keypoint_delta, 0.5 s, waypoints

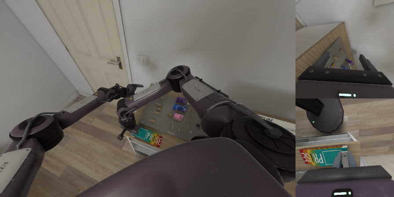R -105 682 239, 1 100 0, -93 1 37, 19. L -70 569 517, 62 55 56, 48 -83 29, 97. Base. Head -26 52. Camera 753, 0 79 62, 100 0 0

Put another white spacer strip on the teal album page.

R501518502480500507516500493 L500499501499502502499501499 B500500500 E502500
